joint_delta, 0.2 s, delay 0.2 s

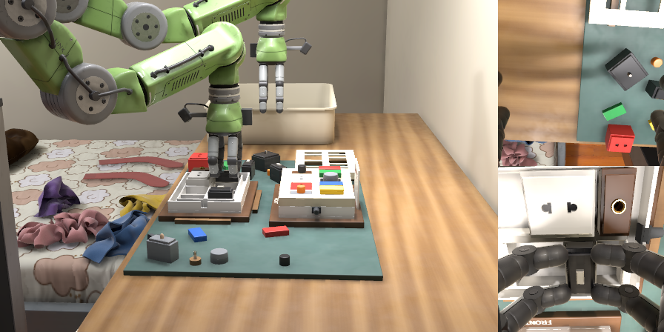R joints -45 9 13 84 130 134 87, 385 102 52, 0 0 -100, 4 100 0, 16, tips 18 -17 131, 18 15 131, -18 16 131, -18 -16 131. L joints 25 -10 66 53 54 -141 119, 472 381 149, 0 0 -100, 0 -100 0, 126, tips 18 74 147, 18 -74 147, -18 -74 147, -18 74 147. Torso joints 778. Base. Camera 495 -1186 430, -5 96 -27, 100 5 -2

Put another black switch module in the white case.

R500500499500501498501507t500496500i500504500m500504500r500496500 B500500500
